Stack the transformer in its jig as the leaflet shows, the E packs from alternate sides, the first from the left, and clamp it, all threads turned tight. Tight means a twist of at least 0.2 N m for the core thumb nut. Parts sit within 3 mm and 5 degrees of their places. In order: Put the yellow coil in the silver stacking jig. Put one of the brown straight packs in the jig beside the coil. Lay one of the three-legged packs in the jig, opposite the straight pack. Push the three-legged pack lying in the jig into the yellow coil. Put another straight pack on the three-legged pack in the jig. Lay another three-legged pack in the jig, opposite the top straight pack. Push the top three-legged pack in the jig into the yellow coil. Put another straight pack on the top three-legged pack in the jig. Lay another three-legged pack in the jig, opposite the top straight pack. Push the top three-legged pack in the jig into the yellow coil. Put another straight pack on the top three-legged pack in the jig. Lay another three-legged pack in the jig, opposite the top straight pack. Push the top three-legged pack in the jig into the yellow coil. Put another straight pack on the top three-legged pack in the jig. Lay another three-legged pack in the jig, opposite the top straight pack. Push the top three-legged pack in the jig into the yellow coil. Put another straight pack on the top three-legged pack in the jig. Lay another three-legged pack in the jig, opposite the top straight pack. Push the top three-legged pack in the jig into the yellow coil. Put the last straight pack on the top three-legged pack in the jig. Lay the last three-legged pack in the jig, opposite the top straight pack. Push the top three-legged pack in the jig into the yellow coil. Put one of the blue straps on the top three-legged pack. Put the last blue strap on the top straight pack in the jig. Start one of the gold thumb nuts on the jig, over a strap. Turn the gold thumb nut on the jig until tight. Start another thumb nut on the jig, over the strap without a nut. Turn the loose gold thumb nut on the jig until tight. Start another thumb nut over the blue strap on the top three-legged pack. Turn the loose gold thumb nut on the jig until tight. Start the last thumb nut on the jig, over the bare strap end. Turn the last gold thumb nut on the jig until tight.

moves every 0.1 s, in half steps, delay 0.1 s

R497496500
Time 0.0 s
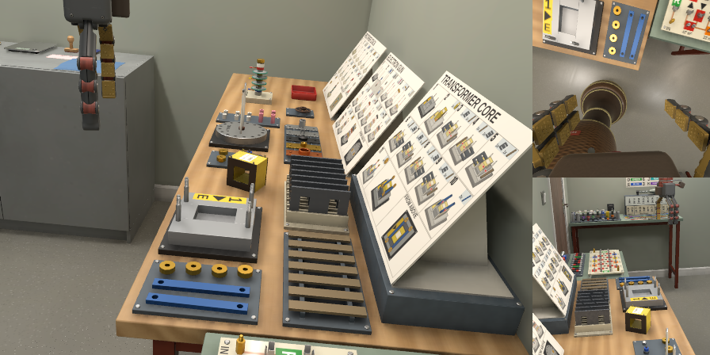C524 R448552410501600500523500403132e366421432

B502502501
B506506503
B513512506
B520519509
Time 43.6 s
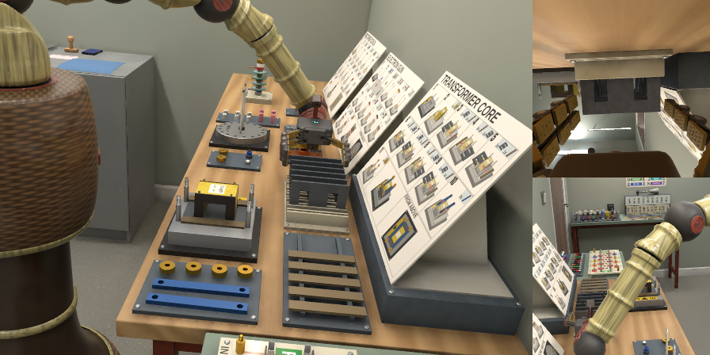C524 R540608518496518402600500496130e471524554

hold
hold
hold
hold
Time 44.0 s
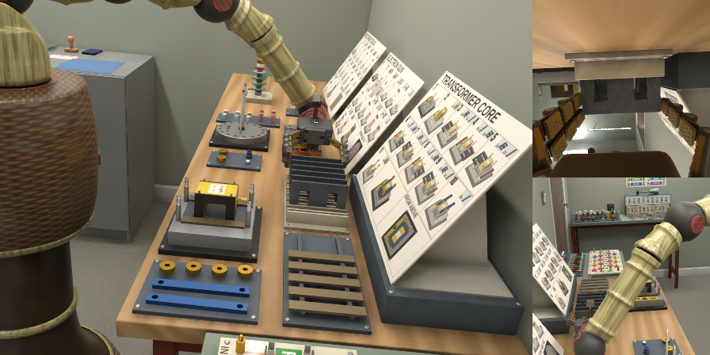C524 R540608518496518402600500496119e471524554

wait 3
R497496497
hold
hold
R497466497
R495436496503500500500
R493410484514500499500
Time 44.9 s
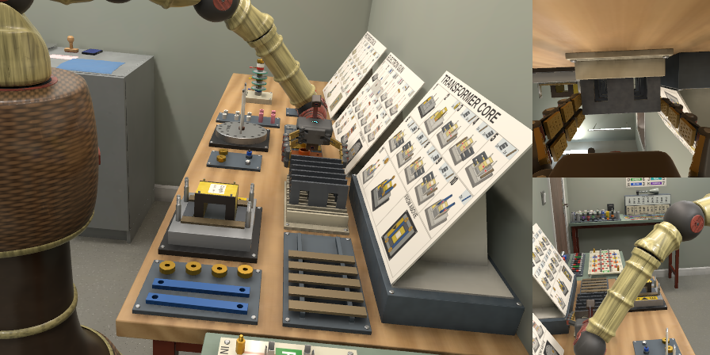C524 R540606518496518402600501497119e471522554

R483406464527502499500
R473414440535502499500
R463430421537502500500
R458448408537502500500
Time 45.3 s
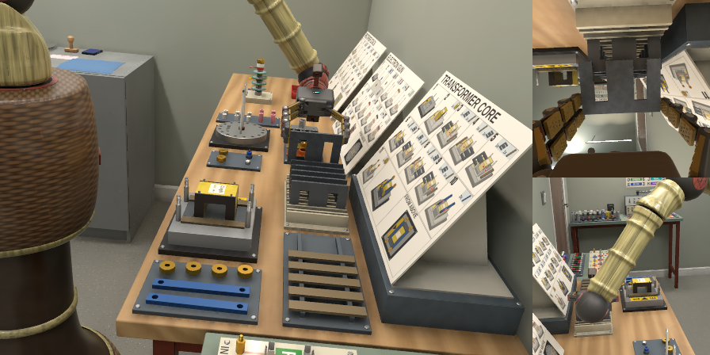C524 R537589512498533406600500497119e468492549

R456462404538504501500
R453472401540504500500
R451478400537502500500
R450482402537500500500
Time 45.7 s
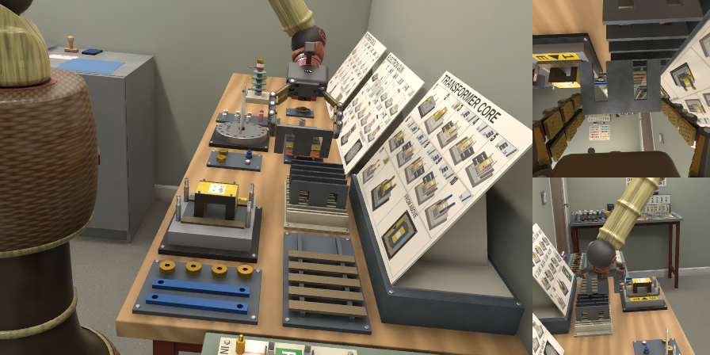C524 R527581493497557418600500496119e460464532

R448488400537502500500
R447492402538502499500
R447498402537502500500
R446502403537500500500
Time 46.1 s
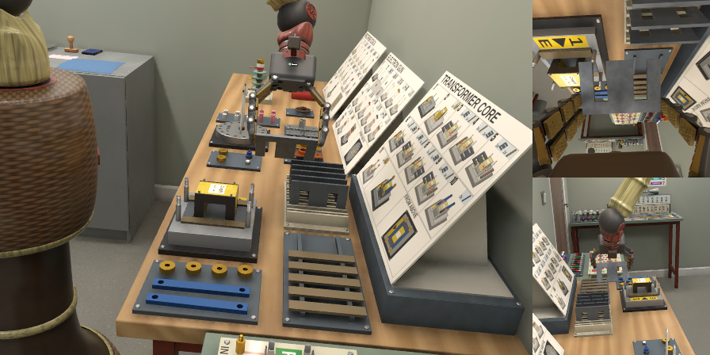C524 R517580472498577436600500496119e449447512

R446508406537500500500
R445512408537500500500
R445516408537500500500
R445522411537500500500
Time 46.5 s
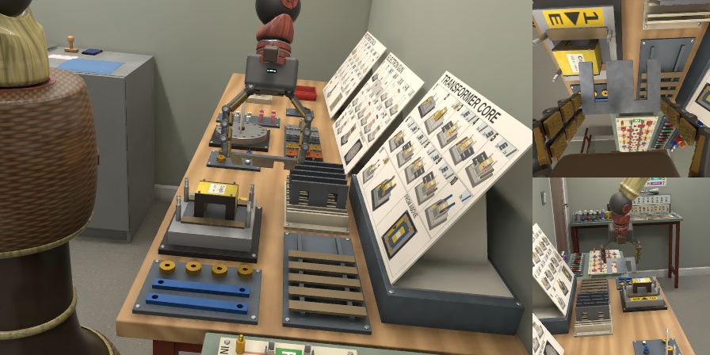C524 R506582452498591459600500496119e439439494

R444530415537500500500
R443544422537500500500
R445556432538500499500
R450574457538500499500
